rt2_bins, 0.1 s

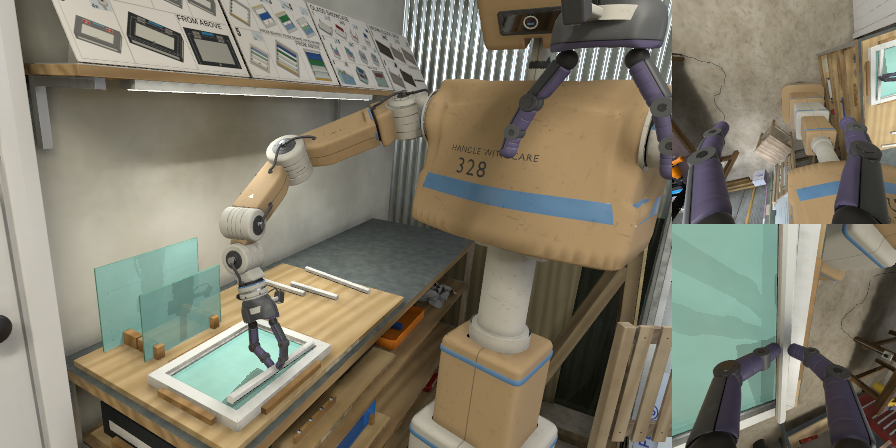R 385 -307 59, -5 40 -91, -25 88 40, 7, tips 0 -11 145, 0 12 146. L 394 210 564, 0 0 -100, 0 -100 0, 126, tips 0 75 146, 0 -74 147. Base. Camera 879 355 607, -68 -68 -28, -72 70 4

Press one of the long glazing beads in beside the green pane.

0 127 128 127 128 129 128 255 128 128 128 128 128 128 128 128 128 128 128 128 0 128 128 128 128 128 128 128 128 128
